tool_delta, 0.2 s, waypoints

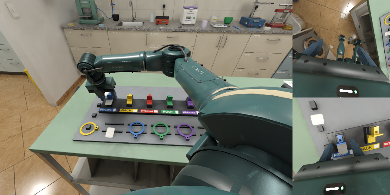R -181 403 476, 11 96 25, 99 -10 -4, 54. L -378 179 18, 0 100 0, 73 0 68, 110. Base. Head -43 40. Camera 464, 0 64 77, 100 0 0

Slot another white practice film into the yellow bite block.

R509502476 L500500500 B500500500 E501500
